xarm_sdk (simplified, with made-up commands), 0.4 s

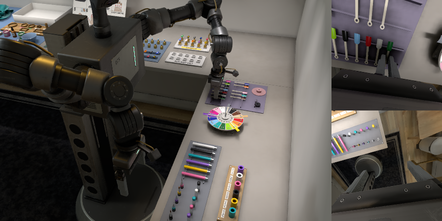R 369 -461 284, 0 0 -100, 0 -100 0, 110. L 441 337 24, 0 0 -100, 3 -100 0, 10. Base. Camera 691 -995 1023, -29 72 -63, 94 34 -3
right.set_servo_cartesian([368.8, -461.5, 284.5, -180.0, 0.0, 0.0])
right.set_gripper_position(850)
left.set_servo_cartesian([440.7, 337.5, 23.6, 179.8, -0.1, 1.8])
left.set_gripper_position(76)
base.move(0.0, 0.0, 0.0)

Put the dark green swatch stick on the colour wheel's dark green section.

left.set_servo_cartesian([440.5, 337.5, 19.1, 179.7, -0.2, 2.1])
left.set_gripper_position(53)
